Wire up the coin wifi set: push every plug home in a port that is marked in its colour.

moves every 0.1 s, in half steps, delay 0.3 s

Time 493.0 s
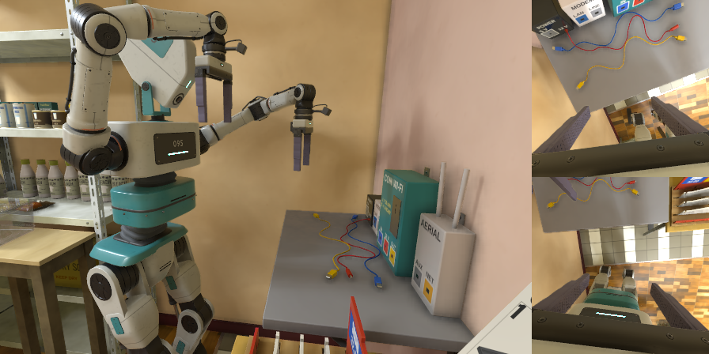C511 R464495453500600500463500407128e412447402 L536536492500600500463500407128e494480553

hold
B504500495
B513500481
B525499463
R505502494 L505504494 B536498449
L504502492 B542498441
B542498439
B538498444
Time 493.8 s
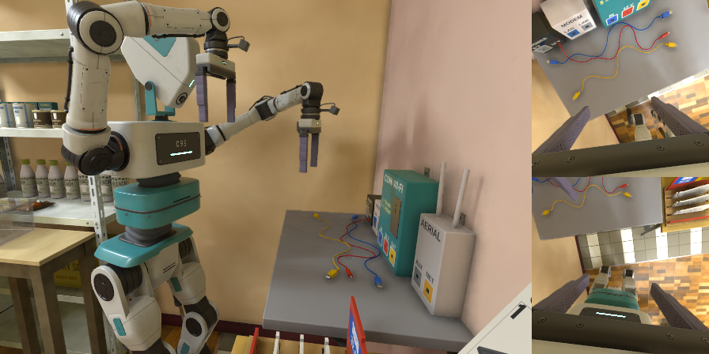C511 R468495445500600500456500410128e412447399 L543536478500600500456500410128e503480545

B530498456
B519499472
L497500505 B507500490
L499498509 B503500508
B506500523
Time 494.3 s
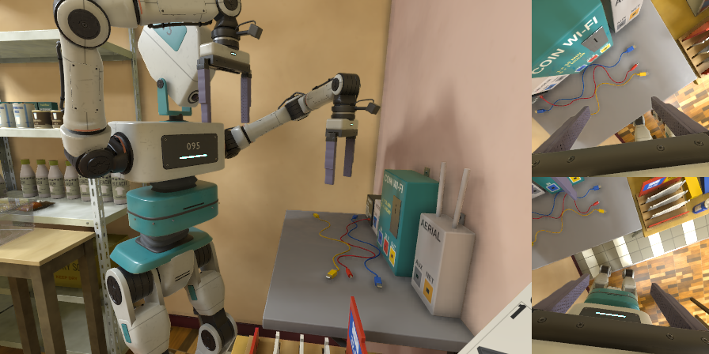C511 R477495421500600500439500421128e413447387 L557536438500600500439500421128e532480510

B513501536
R506502498 B518501548
L503502501 B522501558
R501500504 B525501566
B527502571
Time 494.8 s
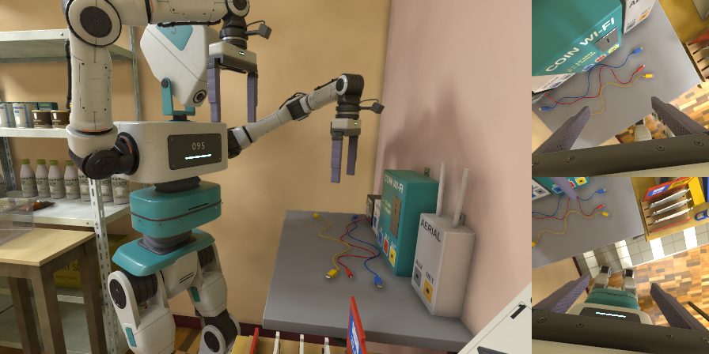C511 R484495423500600500445500416128e420447385 L563536446500600500445500416128e534480513

B527502572
B526502570
L499500503 B524501565
B521501558
B518501549
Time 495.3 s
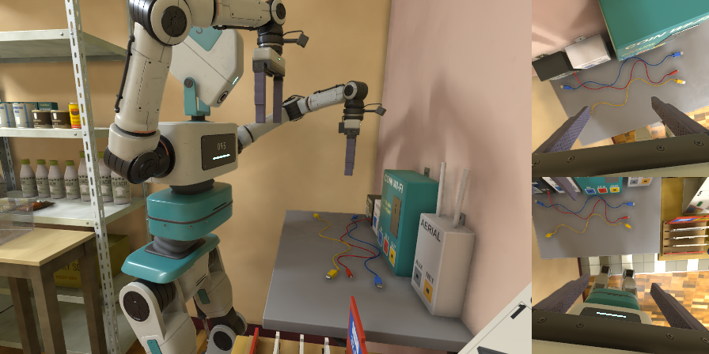C511 R506495435500600500469500405128e453447381 L576536478500600500469500405128e531480534

L499498498 B513501537
R499500498 B508500523
L499498496
hold
hold
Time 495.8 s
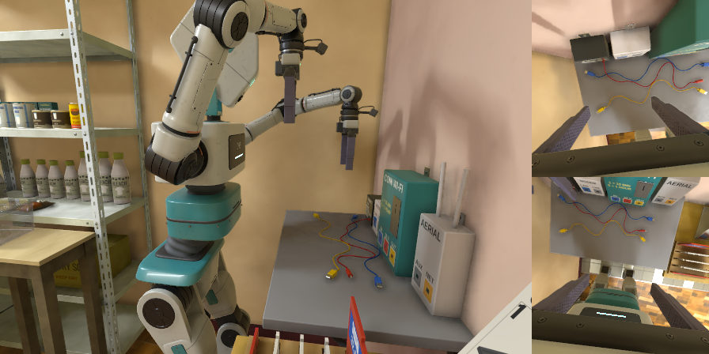C511 R520495447500600500487500401128e480447384 L580536502500600500487500401128e524480550

hold
hold
hold
hold
R510518493501510502460 L507518508499490496460
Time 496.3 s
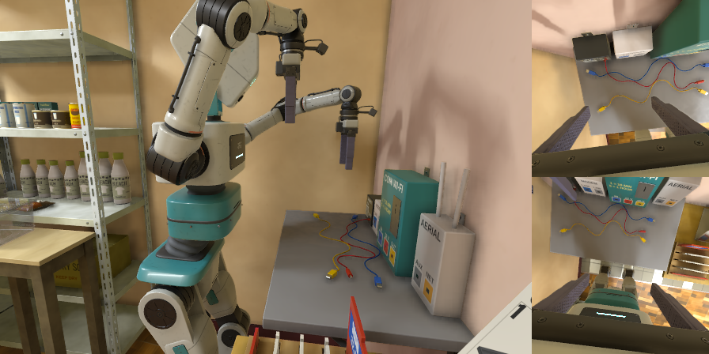C511 R520495447500600500488500401128e482447385 L580536502500600500488500401128e524480551

R524538482501520504460 L519538519500478492460
R540562473502532506460 L531564532500462487460
R551580463502542506460e519516475 L538584542501450483500
R558590459502548508460e521518474 L542594548504444478460
R558594457502550508460e528524475 L545596549505442477460
R560596456504550505460e530528474 L547598548508442479460
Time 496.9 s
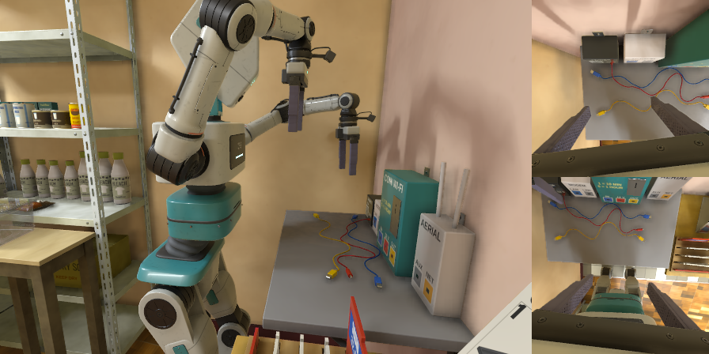C511 R525503443497600501473500404103e485449381 L584544506506600501505500400116e523483555

R562596456506550505460e530528474 L545598551510442480460
R560594456506550505461e535536470 L542594548511444482472e528540481
R560594456506550505500e542552460 L541586544512448484500e531546473
R560596456508550504500e545566450 L531566532509462489500
R560594456507552502500e542572447 L521540521506476494500
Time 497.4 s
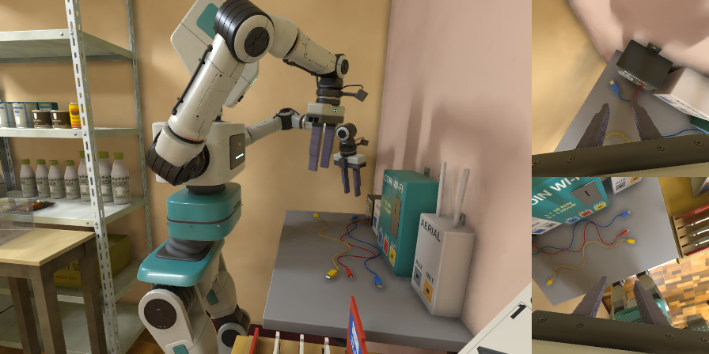C511 R541529431492599507432500427048e493456374 L596571520521597515556501417037e525491558

R560594456507552502500e534572454 L509518510505488496500
R560594458509550501500e528570462 L501506504501496497500
R560594458508550500500e523574461
R560594458508550500500e519570467 L500498500
R558590459508548498500e517566474
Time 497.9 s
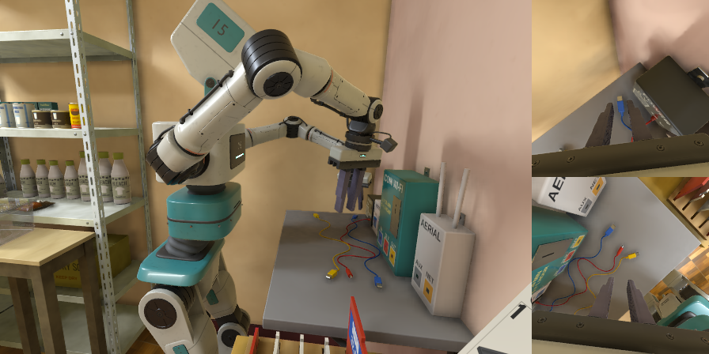C511 R558555419493598517405499468028e504474362 L603586528523593530579500439028e532499551

R553584460506544498500e512562477
R539564471506534498500
R526540481503522497500
R514518491501512497500
hold
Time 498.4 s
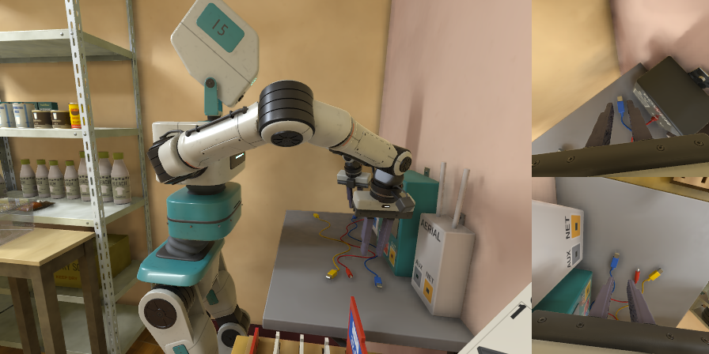C511 R574581408503597526401499514028e510493354 L603586528523593529579500439028e531499552

hold
hold
hold
L500512500
L499528498500498500500
L499538498e508528498
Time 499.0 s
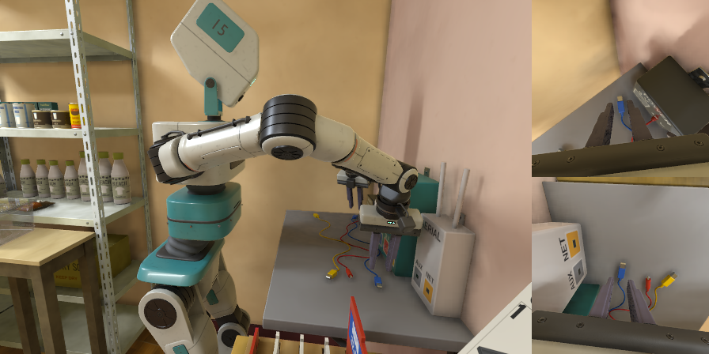C511 R577587406507596527403500524028e511497353 L603586528523593529579500439028e531499552

L500542500e508536500
L499538503e506530500
L500528500
L500514500
hold
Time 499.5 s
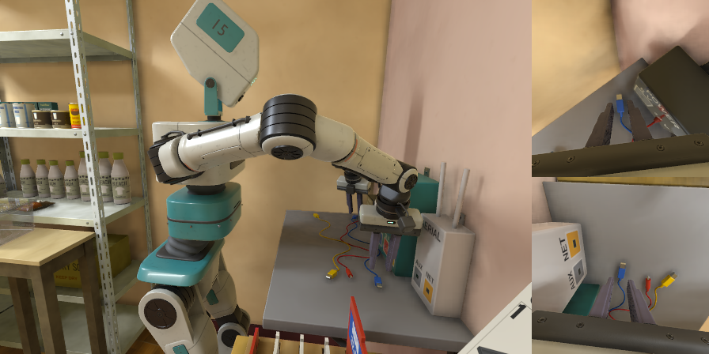C511 R577587406507596527403500524028e511496353 L603594528522593530580500440028e533505551

hold
L500502500500500500472
hold
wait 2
L500502500500500500500
L500502500
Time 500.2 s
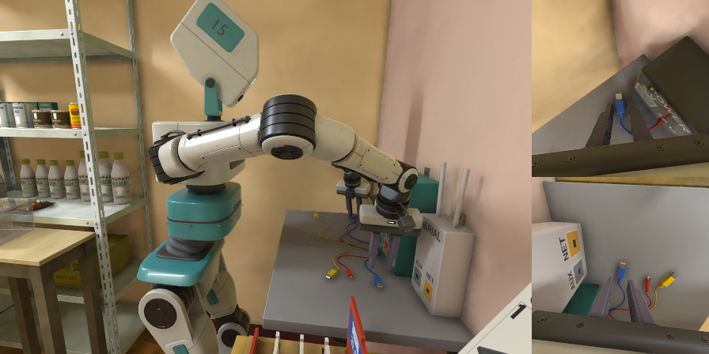C511 R577587406507596527403500524028e511496353 L603597528523593530580500440028e533507551

hold
hold
L500482500
L499462496500502500500
L495440483500514500500
L488432468500530500500
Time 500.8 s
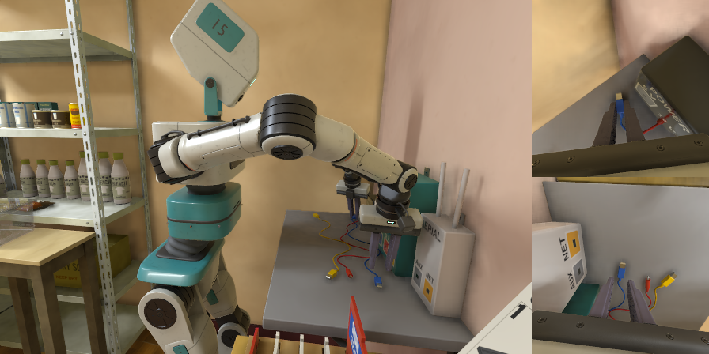C511 R577587406507596527403500524028e511496353 L602597528522593530580500440015e533507551

L479448448500548500500e483468518
L472472431501562502500e486478515
L469490422501568502500e490492514
L469500422498568501500e492498513
L472510423498568501500e495502510
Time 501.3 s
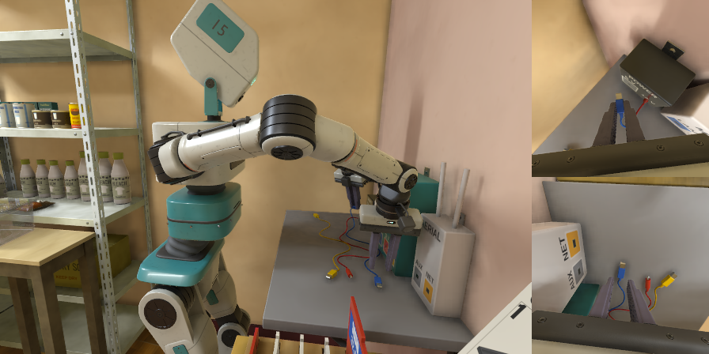C511 R577587406507596527403500524028e511497353 L599583519530593523560500420015e529500555

L477516426501566502500e501506502
L499522435500554500500e509510489
L522524451498540501500
L533520471498522501500
L534512487500508500500
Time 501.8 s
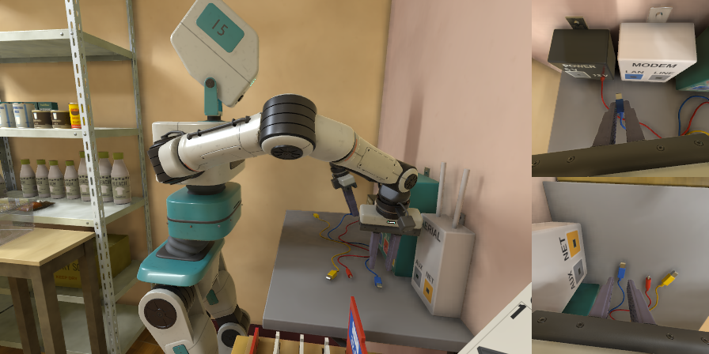C511 R577587406507596527403500524028e511496353 L592585498537593501500501400015e528499558

L522506495
hold
hold
hold
hold
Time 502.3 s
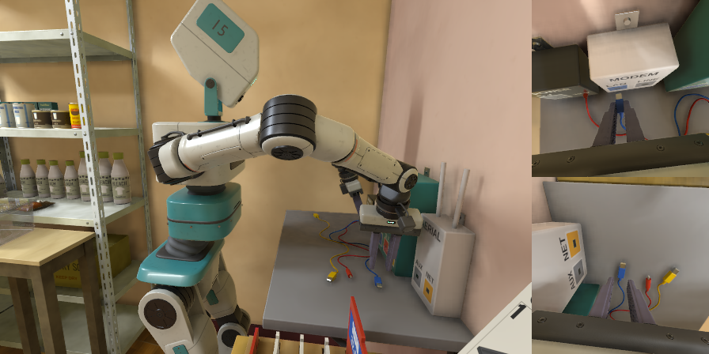C511 R577587406507596527403500524028e511497353 L599589492536593495486500401015e532502553

L510500499
L520500496499498498500
L525500494499500496500
L530500497499500496500
L532500496498500494500
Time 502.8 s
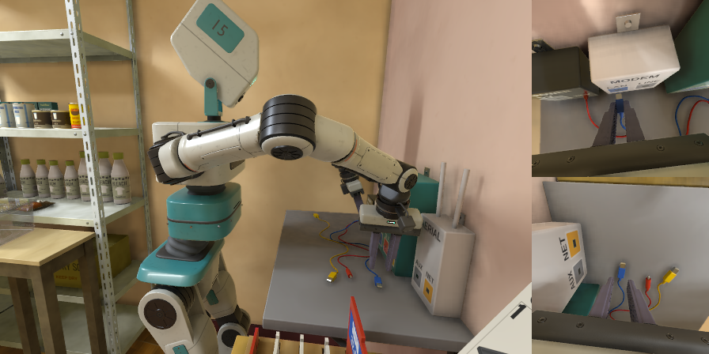C511 R577587406507596527403500524028e511497353 L601588492537593495486500401015e532503552

L534500496
L538500494500500492500
L544498494
L538498494
hold
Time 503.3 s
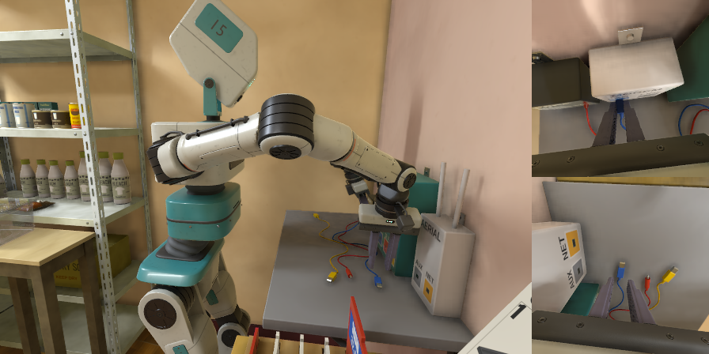C511 R577586406507596527403500524028e511497353 L605589491538593495486500401015e534504549

L528498495498500492500
L518498497498500494500
L508498500497498497500e499494503
L502498499497498499500e497490503
L500498500e499496503
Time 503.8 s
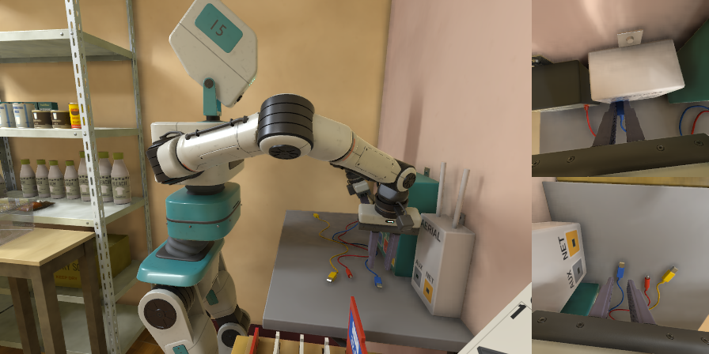C511 R577586406507596527403500524028e511497353 L606589491537593495486501401015e534505548

L500498500500500500500
hold
hold
L500498500500500500510
L502500499500500500513
